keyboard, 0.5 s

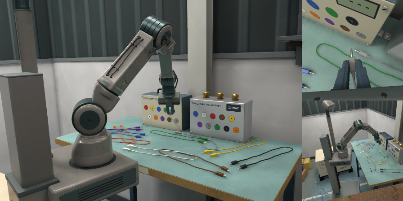R 93 315 1370, 8 86 50, 99 -1 -14, 11. Base. Camera 450, -1 18 98, 100 4 0

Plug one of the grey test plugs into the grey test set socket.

> a12 f15 w2 i1 e23 j1 x11
